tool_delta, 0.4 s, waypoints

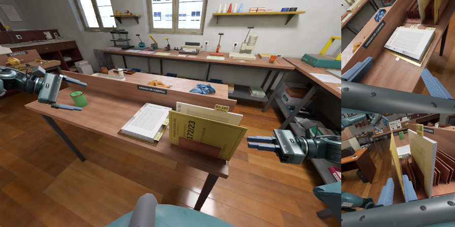R 301 353 277, -90 26 35, 36 0 93, 21. L -402 263 460, 69 58 44, 5 56 -83, 110. Base. Head -10 38. Camera 506, 0 62 79, 100 0 0

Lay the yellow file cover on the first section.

R491500545499500499500 L500500500 B500500500
